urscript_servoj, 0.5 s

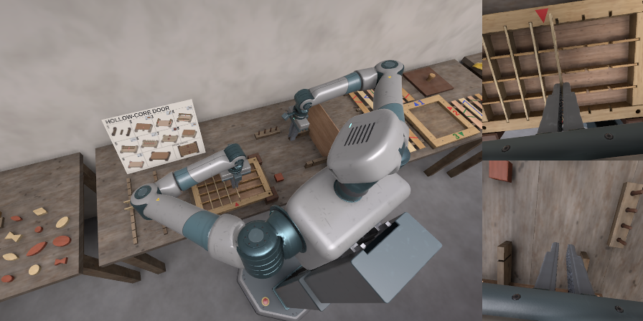R joints 90 59 -108 128 78 -76 -5, 463 -300 942, 0 0 -100, 97 -26 0, 14. L joints 66 31 -87 130 68 -96 84, 410 92 910, 0 0 -100, -24 -97 0, 3. Torso joints 787. Base. Camera 15 349 1904, 42 -31 -85, -57 -82 2
servoj([1.5715, 1.0337, -1.8881, 2.2260, 1.3695, -1.3190, -0.0921]) # right
rq_move(227) # right
servoj([1.1512, 0.5341, -1.5175, 2.2745, 1.1870, -1.6794, 1.4674]) # left
rq_move(249) # left
set_torso([0.787])
set_base([0.000, 0.000, 0.0000])

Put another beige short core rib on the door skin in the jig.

servoj([1.5714, 1.0342, -1.8880, 2.2257, 1.3696, -1.3182, -0.0930]) # right
servoj([1.1329, 0.5236, -1.5328, 2.2599, 1.1555, -1.6662, 1.4491]) # left
rq_move(255) # left
set_base([0.000, 0.000, -0.0004])
